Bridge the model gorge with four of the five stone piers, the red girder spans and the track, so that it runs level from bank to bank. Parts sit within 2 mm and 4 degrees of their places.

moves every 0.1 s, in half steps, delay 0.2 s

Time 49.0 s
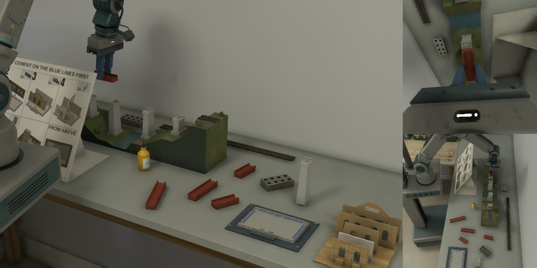C524 R430650695488599506450499413023e409543624

R501516497
R500506500
R500504500
hold
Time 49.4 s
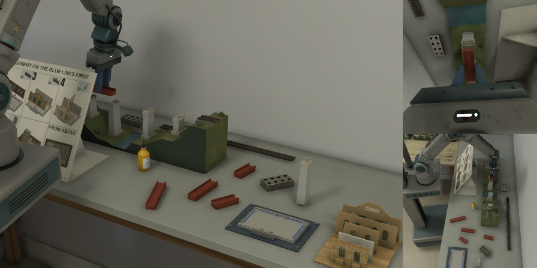C524 R428660696488599507452500412023e411547628

hold
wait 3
R500504500
R498508501498502501500
R498514501
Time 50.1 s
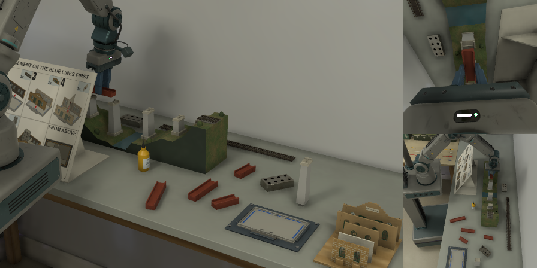C524 R428660696488599507452500412023e411547629

R500518500
R500518500
R500514500
R499510498
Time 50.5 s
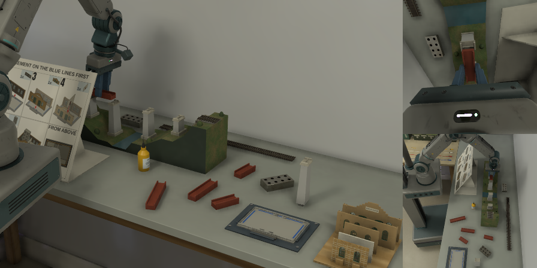C524 R428663697488599506451499413023e412549630

hold
hold
R501502502
hold
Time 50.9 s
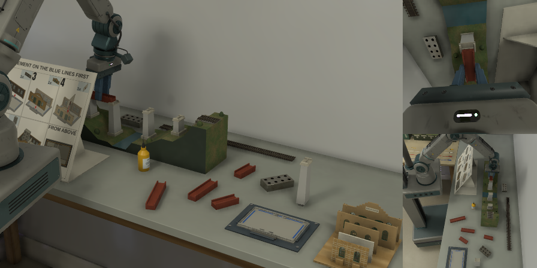C524 R428665696488599506451499413023e412549631

R500502500
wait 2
R500502500500500500517
hold
R500500500
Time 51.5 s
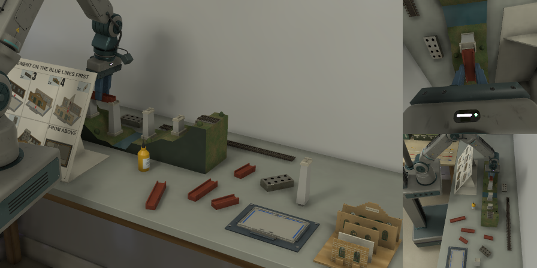C524 R428665697488599506451499413023e412549631

hold
R500488500
R500472500
R506448493500502500500
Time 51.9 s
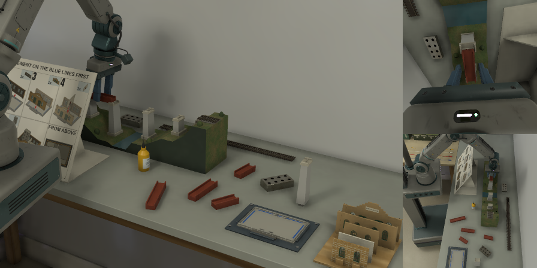C524 R428665696488599506451499413040e412550631

R516428482499508498500
R535432460499516498500
R555458433499524498500
R570486411497530499500
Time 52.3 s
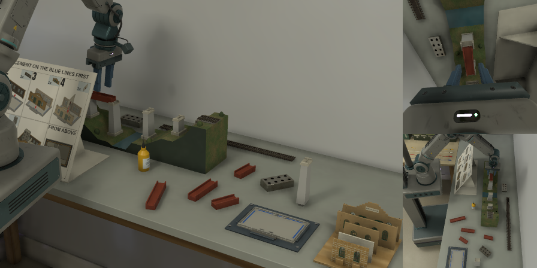C524 R430655695488599506449500414040e410544626

R575502400497534497500
R574510396497538497503
R570516393496542495500
R565522391494544496504
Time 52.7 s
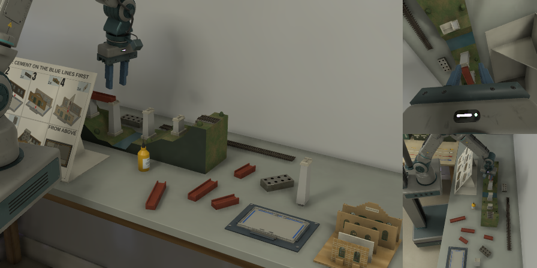C524 R444650677491599507431499427040e410538615

R560526389495544498500e519494469
R557530388495546498500e524498471
R554534387495546498500
R546538389495544498500
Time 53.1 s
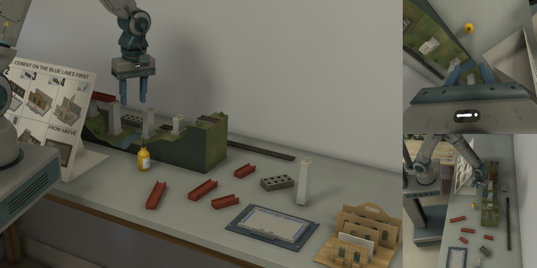C524 R459655654496600506412499453045e414536608

R541544387495542498500
R538548386495540498503
R534550386495536498500
R527556391496532500500
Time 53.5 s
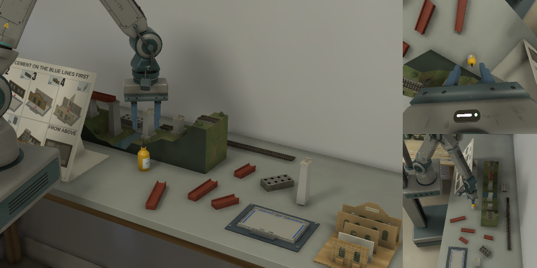C524 R470663629499600504401499486045e420537604

R524564399496526500500
R518566424497518499500
R508560459497510499500
R502544486
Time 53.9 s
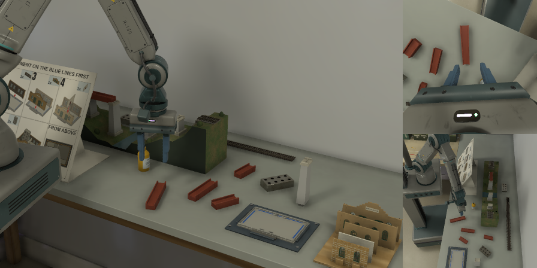C524 R477676605499600501401499510048e432542601

R501524497500500500500
R500510500
hold
hold
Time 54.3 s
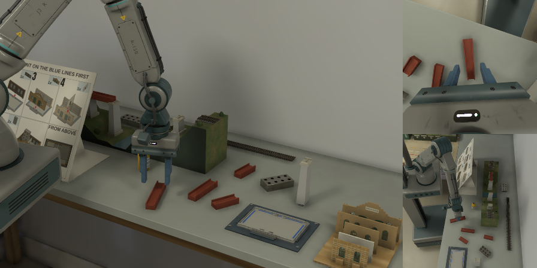C524 R479686600499600500401499515048e441548600

hold
R500500500
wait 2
R500518500
R499534498500502500500
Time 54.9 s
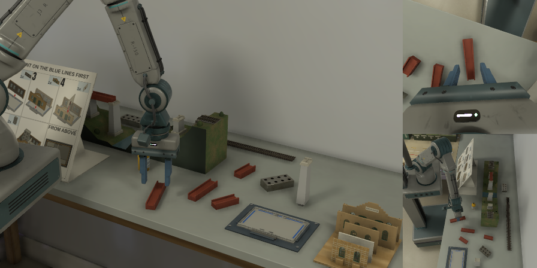C524 R479686600500600500401500515048e441548600

R501540497
R500538500
R500524500
hold
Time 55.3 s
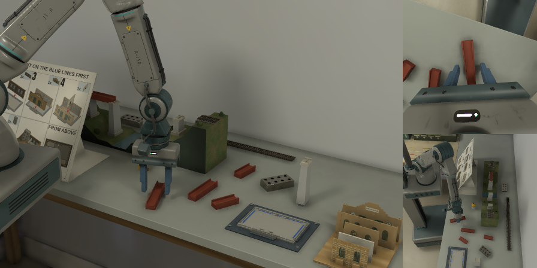C524 R479693600499600500401499516048e446552600

hold
R500500500500500500470
hold
hold
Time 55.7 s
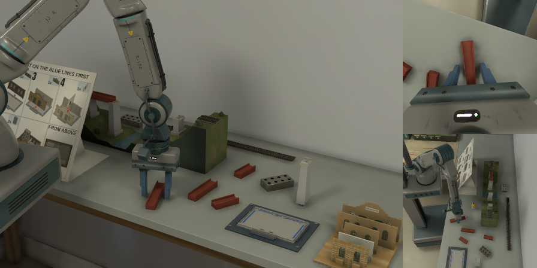C524 R479695600500600500401499516048e448555600

hold
hold
R500500500500500500494
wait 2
R500482500
R500458500500498500500
R499424503500490500500e445448490
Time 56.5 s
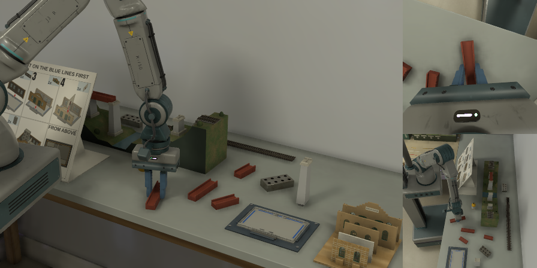C524 R479695600499600500401499516023e448555600

R497398508500480500500e424434486
R492386526500470500500e410432490
R486388546500462500500
R480404573500458500500
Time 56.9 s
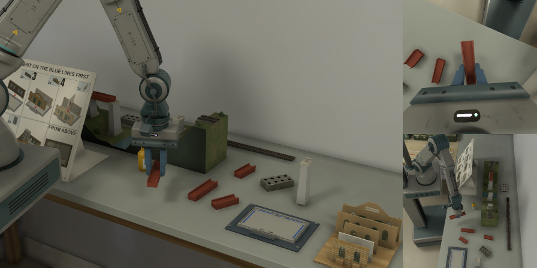C524 R478677601500600500400500505023e437544598

R475426595500454500500
R469452611498452501500
R466472619498450501500
R465484621501448502500
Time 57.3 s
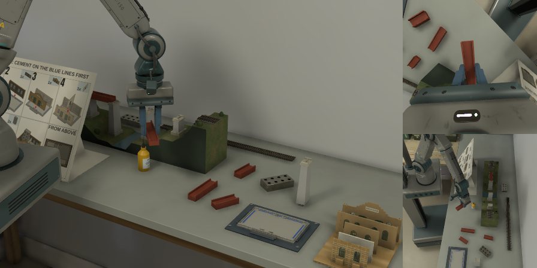C524 R473658618500600500404500472023e419534597

R463486622501448502500
R463486622502452499500
R464488624502454499500
R464490624501456502500
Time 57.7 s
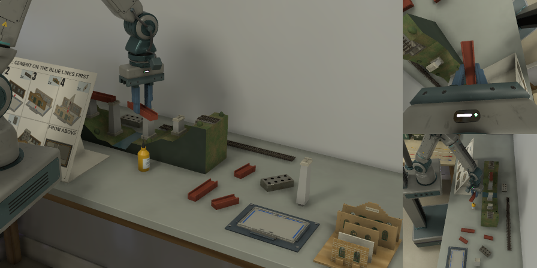C524 R464653645500600499422500438023e414535604

R465494621501460502500e505524546
R466502614500468500500e508528547
R470510599502478499500
R481524564502488499500
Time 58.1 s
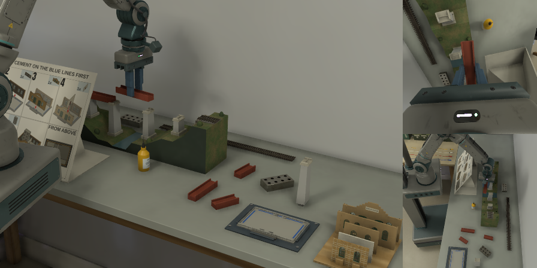C524 R456651671500600500445499416023e414539614

R493532527
R499526507
R501514502
R500506500
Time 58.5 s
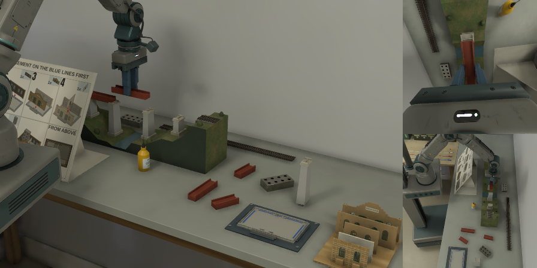C524 R452657683500600500452500412023e415545623

hold
R502502499
hold
R500500500
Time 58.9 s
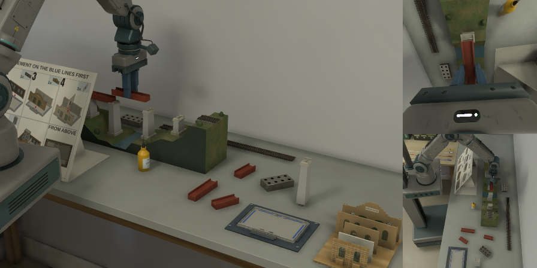C524 R452658683500600500452500412023e416546624

hold
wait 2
R499504498
R497508499
R498514501
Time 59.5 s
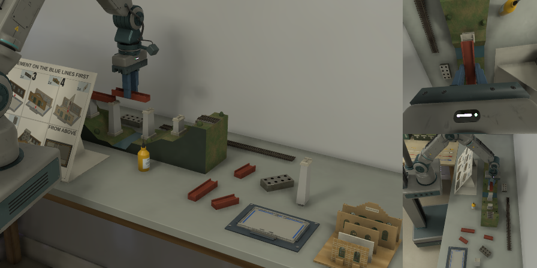C524 R452658683500600500452500412023e416546624

R500518500498500501500
R499520498
R500520500
R500516500
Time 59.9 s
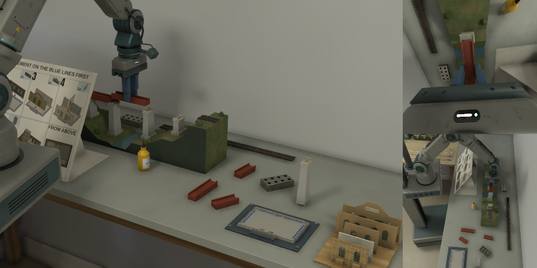C524 R452662683500600499452499412023e416547626

R500514500
R500510500
hold
hold
